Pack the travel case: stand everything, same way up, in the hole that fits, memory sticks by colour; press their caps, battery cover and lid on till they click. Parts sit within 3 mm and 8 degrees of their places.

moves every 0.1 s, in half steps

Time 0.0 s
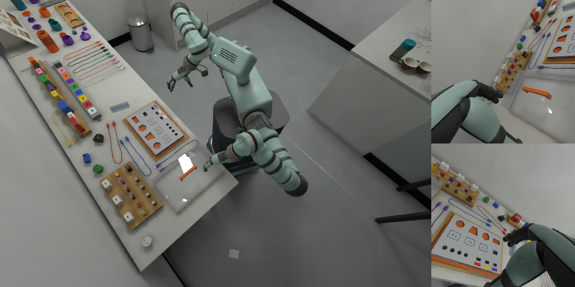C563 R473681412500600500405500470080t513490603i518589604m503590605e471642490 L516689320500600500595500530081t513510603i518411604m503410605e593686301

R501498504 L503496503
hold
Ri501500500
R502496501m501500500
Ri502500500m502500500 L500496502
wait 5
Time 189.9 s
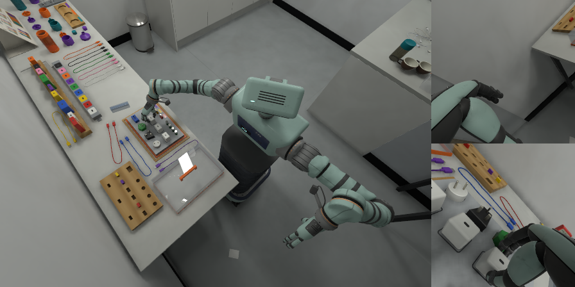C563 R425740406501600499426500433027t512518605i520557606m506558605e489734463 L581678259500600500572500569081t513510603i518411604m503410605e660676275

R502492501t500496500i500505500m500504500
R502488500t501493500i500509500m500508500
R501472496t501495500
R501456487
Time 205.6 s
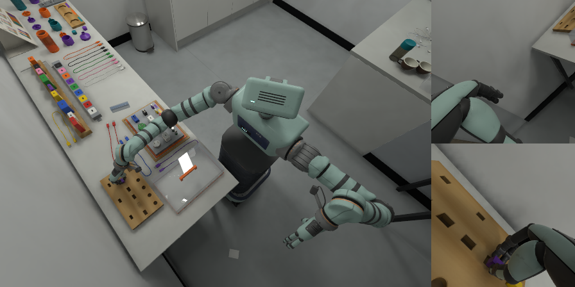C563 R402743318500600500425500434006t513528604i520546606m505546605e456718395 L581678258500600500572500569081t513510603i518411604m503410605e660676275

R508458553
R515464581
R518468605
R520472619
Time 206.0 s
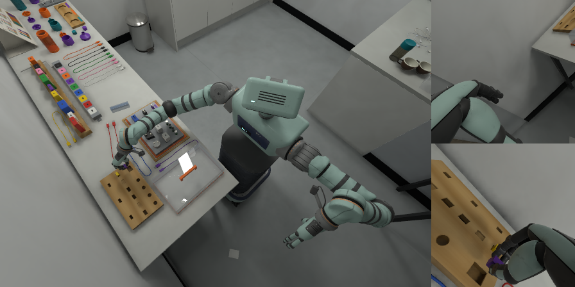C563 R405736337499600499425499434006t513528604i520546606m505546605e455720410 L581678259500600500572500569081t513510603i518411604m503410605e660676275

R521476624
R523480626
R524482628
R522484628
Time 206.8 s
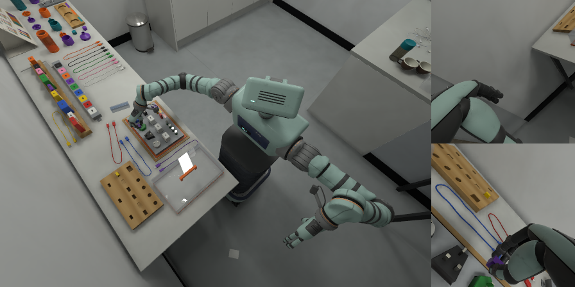C563 R415730391499600499426499433006t513528604i520546606m505546605e470718458 L581678259500600500572500569081t513510603i518411604m503410605e660676275

R522494628e567510566
R523496626e569514556
R522500626e571514547
R521506623e566514538
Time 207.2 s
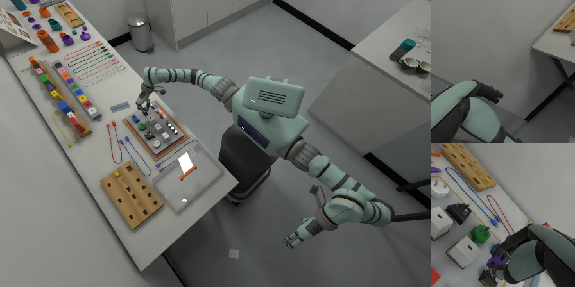C563 R420729418499600499426499433006t513528604i520546606m505546605e486721471 L581678259500600500572500569081t513510603i518411604m503410605e660676275

R519514598e555518524
R514520567e538518512
R506514536
R503504512
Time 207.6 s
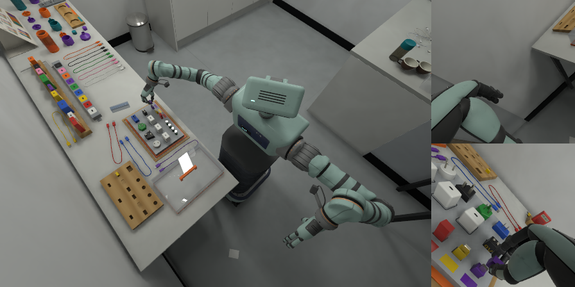C563 R422733431499600500426499433006t513528604i520546606m505546605e495725475 L581678259500600500572500569081t513510603i518411604m503410605e660676275

hold
R500498502502500500500
hold
R502498501
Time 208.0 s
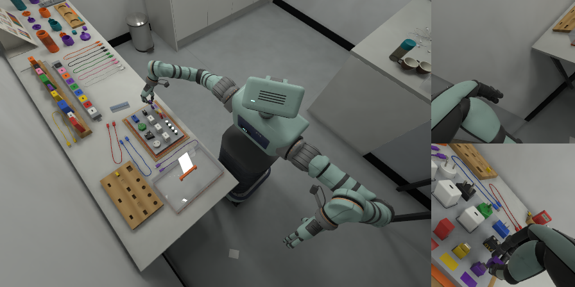C563 R422733431500600501426500433006t513528604i520546606m505546605e495725475 L581678259500600500572500569081t513510603i518411604m503410605e660676275

R504506501496504499500
R506514499491506498500
R504516499
R502514501498500500500
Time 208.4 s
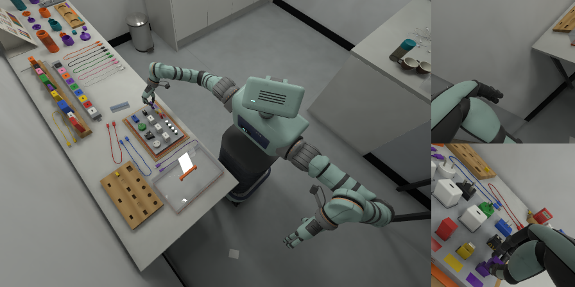C563 R423736430501600497424498435006t513528604i520546606m505546605e497727474 L581678259500600500572500569081t513510603i518411604m503410605e660676275

R502510501498500500500
R502510501
R500510500t502513496i498494497m500495498
hold
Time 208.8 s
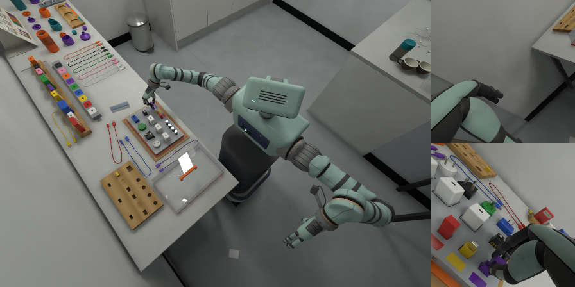C563 R423738430501600496424498435006t513527604i520546605m505546605e498729473 L581678259500600500572500569081t513510603i518411604m503410605e660676275

hold
hold
hold
hold
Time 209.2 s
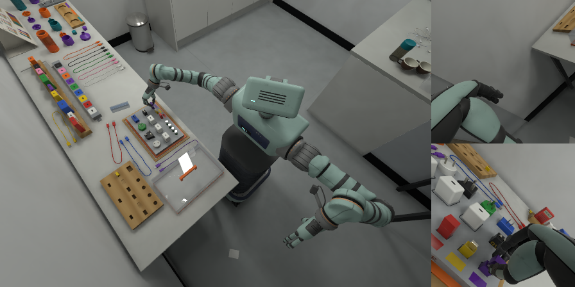C563 R423738430501600496424498435006t513528604i520546605m505546605e498729473 L581678259500600500572500569081t513510603i518411604m503410605e660676275

Rt502523491i498489496m499490495
R500498502t505535480i496482491m499483490
R500504502t506540475i495479489m498480488
R500508502t506540474i494478488m499480487
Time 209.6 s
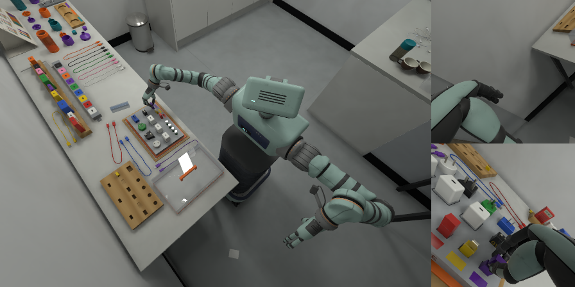C563 R423739430501600496424498435004t514530604i521546605m505546605e498730473 L581678259500600500572500569081t513510603i518411604m503410605e660676275

R499510504t505539475i494478488m499479487
R497512505
R497512505
R497514505e502514489
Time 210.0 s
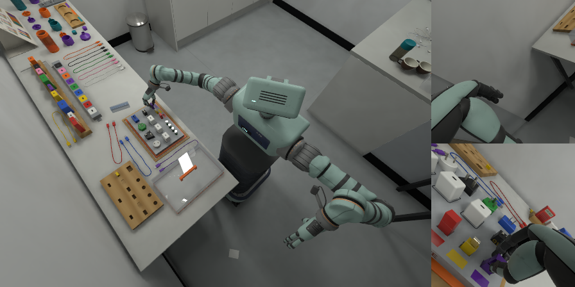C563 R423741430500600496424497435003t514530604i521546605m505546605e499731472 L582678258500600500572500569081t513510603i518411604m503410605e660676275

R497516505
hold
hold
R501506504t504531483i495483492m499483490
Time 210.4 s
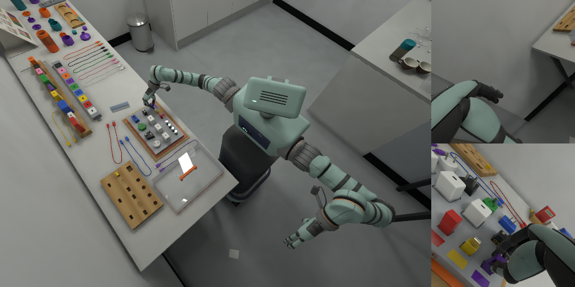C563 R423741430500600496424497435003t514530604i521546605m505546605e499732471 L582679258500600500572500569081t513510603i518411604m503410605e660676275

R504502501t501512496i498494498m500494497
R504500501t500499500i500501500m500501500
R503498503t500499500
R503496503t500499500i500502500m500502500
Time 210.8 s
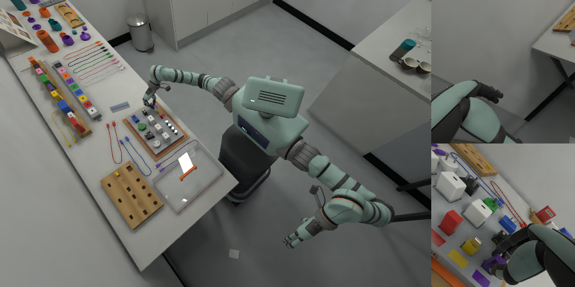C563 R423741430500600496424498435008t514527604i521548606m505548606e499731472 L581678259500600500572500569081t513510603i518411604m503410605e659676275

R502492501t500499500i500502500m500502500
R502476500t500496500i500506500m500507500
R500458490t499490499i499511499m500512499
R492452465t499487500i499514500m500514500
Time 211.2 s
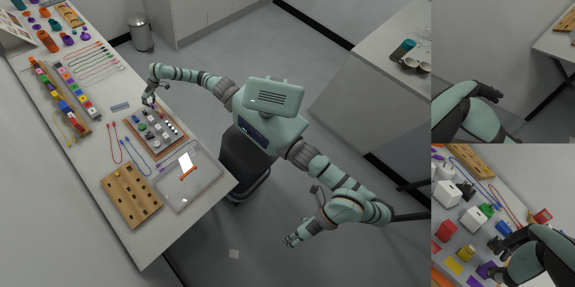C563 R423735428501600496424498435022t513521604i521556605m505556605e497728474 L581678259500600500572500569081t513510603i518411604m503410605e660676275

R483456436t499491500i499511500m500510500e446470488
R477468409e432474473
R472478391502498500500e426474464
R469486386e421476451
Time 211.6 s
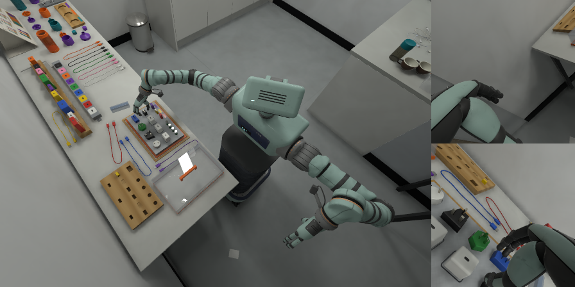C563 R417729408501600498424500434037t513514604i520564605m505564606e483721469 L581678259500600500572500569081t513510603i518411604m503410605e660676275

R469490384e425478442
R468496382499500502500e429482433
R468500382e432488421
R470504382500498502500e438498410
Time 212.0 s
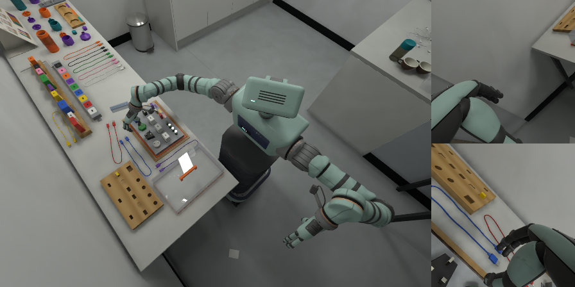C563 R409729382501600499424500434037t513514604i520564605m505564606e467716455 L581678259500600500572500569081t513510603i518411604m503410605e660676275

R470506380e446504400
R468508380e456508391
R470508382e465510385
R470512382
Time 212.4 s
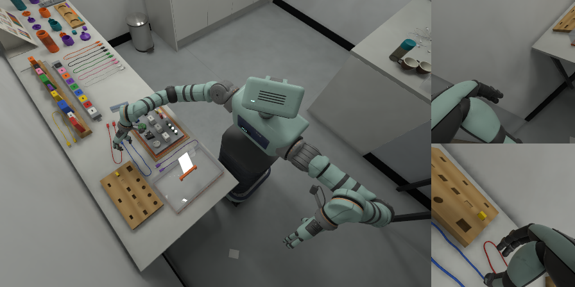C563 R402732356501600499425501434037t513514604i520564605m505564606e456717432 L581678259500600500572500569081t513510603i518411604m503410605e660676275

R470516382500498502500
R470520382
R474524389
R482528414
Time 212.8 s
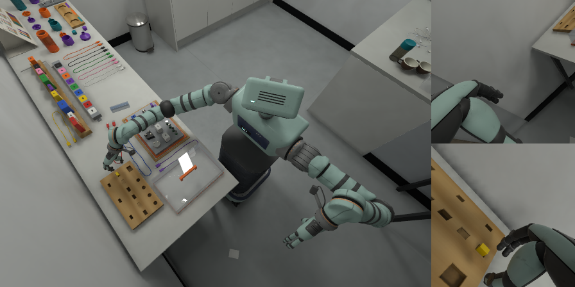C563 R395737332501600500425501434037t513514604i520564605m505564606e453715407 L581678258500600500572500569081t513510603i518411604m503410605e660676275

R489528443
R495518470
hold
hold
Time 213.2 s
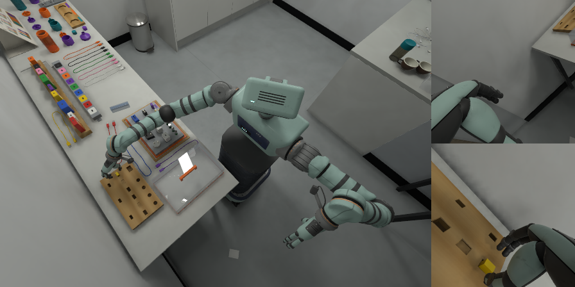C563 R393740326501600500425500434037t513514604i520564605m505564606e454714399 L581678259500600500572500569081t513510603i518411604m503410605e660676275

hold
hold
hold
R502502501t500505500i500495500m500494500
R502510501
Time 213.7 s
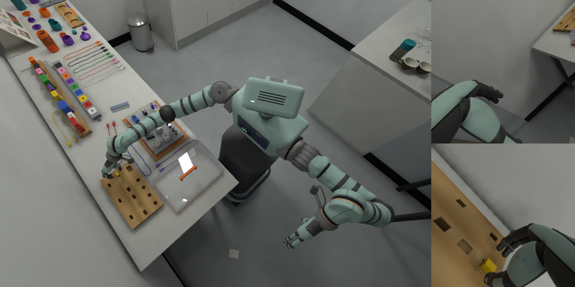C563 R394741326500600500425500433033t513516604i520562606m505561606e454715399 L581678259500600500572500569081t513510603i518411604m503410605e660676275

R502516501502500501500t500505500i500494500m500494500
R503518503t500504500i500494500m500494500
R501514504500500500500t500504500i500494500m500494500
R500508502i500494500m500494500
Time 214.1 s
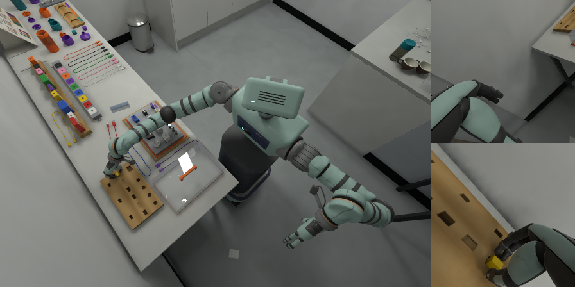C563 R394745326500600501425500433021t513521604i520555606m505554606e455716399 L581678259500600500572500569081t513510603i518411604m503410605e660676275

R500504502t500504500i500494499m500494499
Rt500504500i500494499m500494499
Rt500504500i500495500m500494500
Rt500504500i500496500m500495500
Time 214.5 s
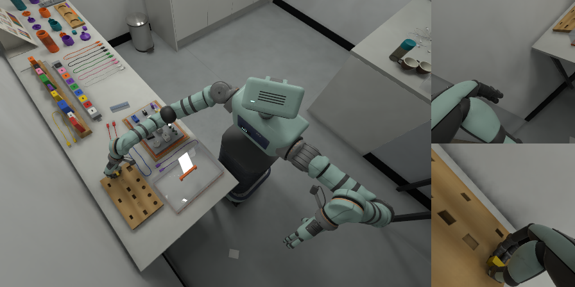C563 R394746326500600501425500433010t513525604i520548605m505547605e455717399 L581678259500600500572500569081t513510603i518411604m503410605e660676275

Rt500504500i500496500m500495500
Rt499500500i500495500m500500499
Rt500501500i500499500m500498499
Rt500507498i499499499m500496498
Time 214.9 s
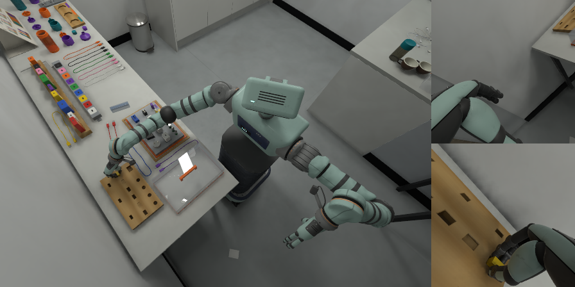C563 R394746326500600501425500433008t513525605i520546606m505546605e455716399 L581678259500600500572500569081t513510603i518411604m503410605e660676275

Rt501512497i499497498m500494498
Rt501514496i499495498m499493497
R503494503i499495498
R505478511i498494498m499492496
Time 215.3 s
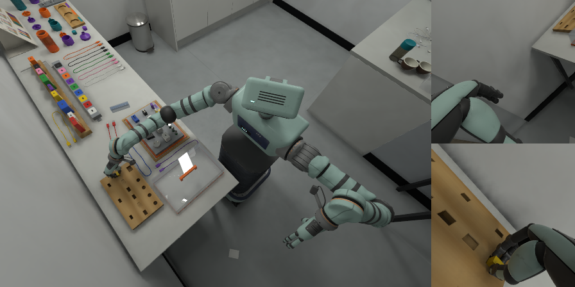C563 R394745326500600501425501433006t513527604i520546605m505546606e455717399 L581678259500600500572500569081t513510603i518411604m503410605e660676275

R510460524
R520456551m500493497
R529460578
R535466598
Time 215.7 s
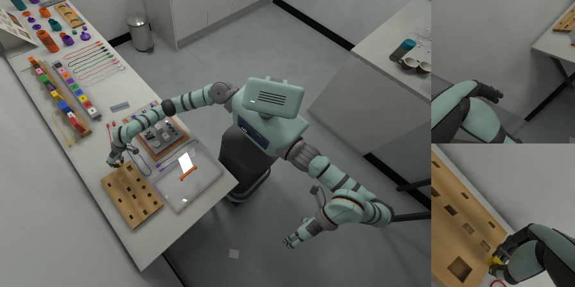C563 R399737339499600500425500433006t513527604i519546605m506546606e454717410 L581678259500600500572500569081t513510603i518411604m503410605e660676275

R541472614
R546476619500500498500
R547478622e527496617
R545482623e537492615
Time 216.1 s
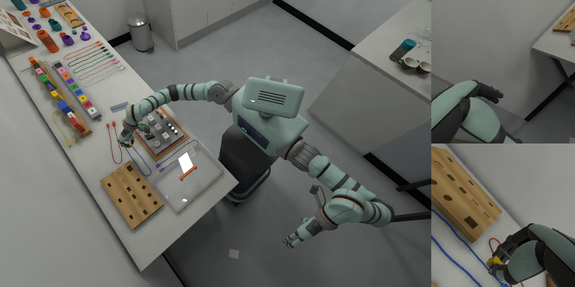C563 R408732365499600499425499434006t513527604i519546605m506545606e458718436 L581678259500600500572500569081t513510603i518411604m503410605e660676275

R545486623e545488613
R547488622e556490606
R547488620e566498596
R547490620e573506583
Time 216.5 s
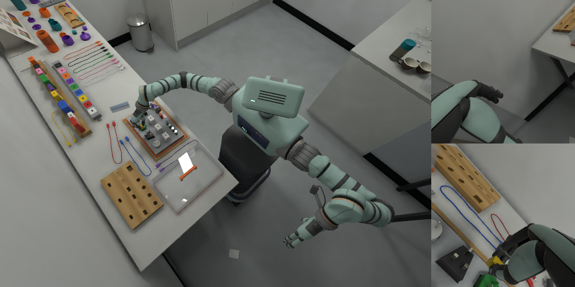C563 R419730391499600499425499433006t513527604i519546605m506545606e471717460 L581678259500600500572500569081t513510603i518411604m503410605e660676275

R545496623e581516573
R545500623e587520564
R544504617e588522551
R534512593
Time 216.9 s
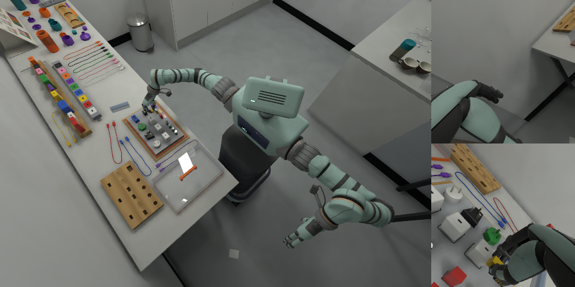C563 R428731416499600499425499433006t513527604i519546605m506545606e490722474 L581678259500600500572500569081t513510603i518411604m503410605e660676275

R523520564
R514514534
R505504511
hold
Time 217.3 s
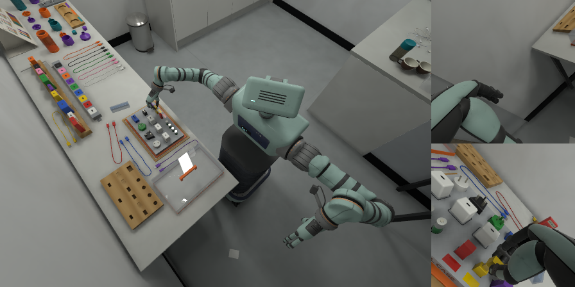C563 R430733422500600500425500433006t513527604i519546605m506545606e498725476 L581678259500600500572500569081t513510603i518411604m503410605e660676275

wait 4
R502498500
hold
hold
hold
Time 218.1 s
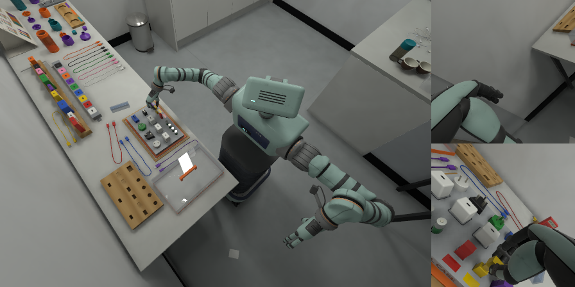C563 R430733422500600500425500433006t513527604i519546605m506545606e498725476 L581678259500600500572500569081t513510603i518411604m503410605e660676275

R500504500500502502500
R498510499502502501500
R500514500
R500514502
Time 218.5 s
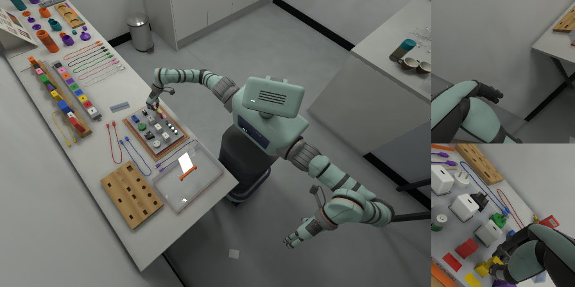C563 R430736422500600501425501434006t513527604i519546605m506545606e498726476 L581678259500600500572500569081t513510603i518411604m503410605e660676275

R502510501
R502508500
R500506500
R500500502
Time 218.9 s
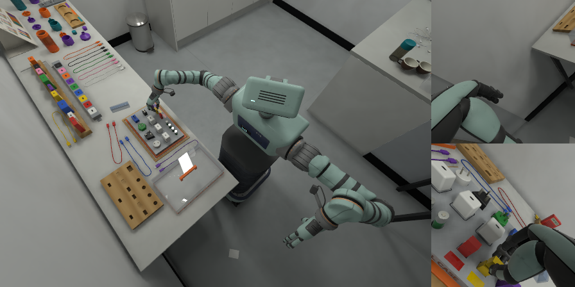C563 R430738422500600501425501434006t513527604i519546605m506545606e499728475 L581678259500600500572500569081t513510603i518411604m503410605e660676275

Rt502513496i500495498m499492496
hold
Rt502517494i499493497m499490495
R502498501t504529486i497487494m498485491
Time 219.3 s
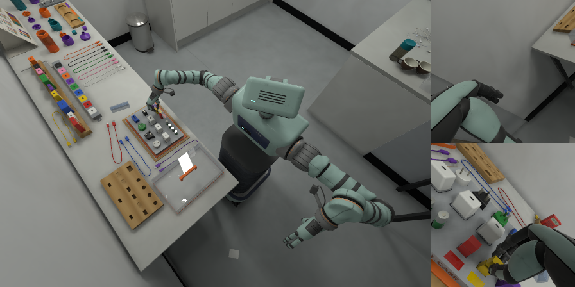C563 R430738422500600501425501434005t513527604i520546605m506545606e499727475 L581678259500600500572500569081t513510603i518411604m503410605e660676275

R502500501t506540475i495481490m497479485
R502504501m497478485e502512491
R500508502t506540475i494481490
R499510502i495480489
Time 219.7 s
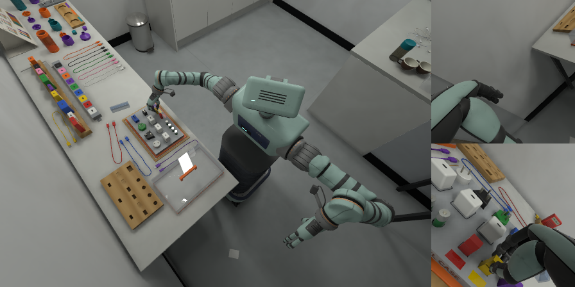C563 R430739422499600501425500434004t513529604i520546605m505545605e500729474 L582678259500600500572500569081t513510603i518411604m503410605e660676275

R499512502
R497518505
R496522507
R496520507
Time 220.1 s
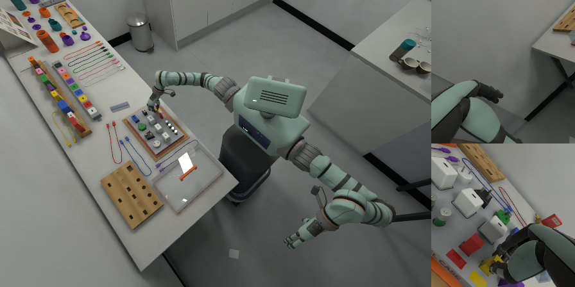C563 R430740422499600501425500434003t513529604i520546605m505545605e500730473 L582679258500600500572500569081t513510603i518411604m503410605e660676275

hold
R493520506
hold
R497518505t504532484i497484493m499484491
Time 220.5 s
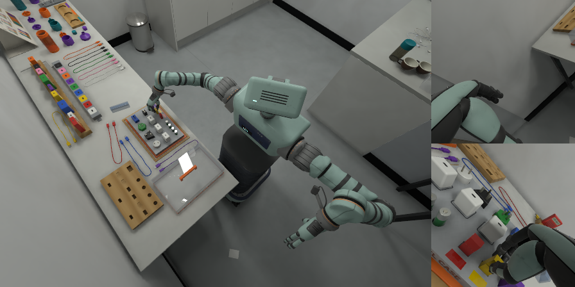C563 R430740422499600501425500434003t514529604i519545605m505544605e500730473 L582679258500600500572500569081t513510603i518411604m503410605e660676275

R499510504t501512496i499494498m500494497
R502502501t500499500i501500500m500501500
R503500503t500499500i502501500m500501500
R503500503t500499500i500502500m500502500
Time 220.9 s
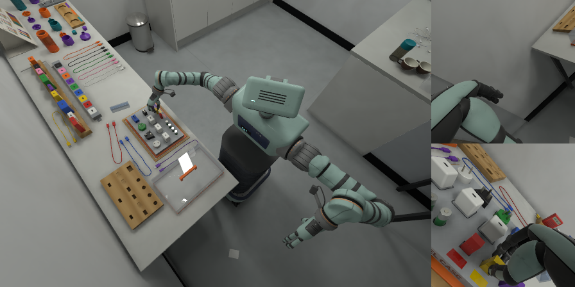C563 R430740422500600501425501434008t513526604i520547605m505546605e500729474 L581678259500600500572500569081t513510603i518411604m503410605e660676275

R505496503t500499500i500503500m500502500
R503488503t500496500i500506500m500507500
R495462505500508500500t500490500i500512500m500514500
R483440506500518500500t500487500i500516500m500517500e468460512
